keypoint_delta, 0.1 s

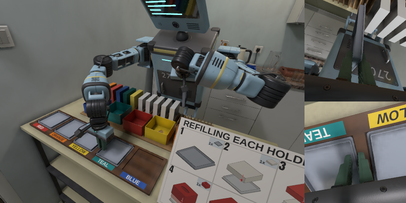R -201 514 477, -1 100 1, -89 -1 47, 13. L 179 273 670, 28 74 61, -93 7 35, 12. Base. Camera 1339, 3 49 87, 100 -5 0

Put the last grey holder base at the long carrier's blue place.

R500500500500500500500500500 L486497478497495504490491515 B500500500
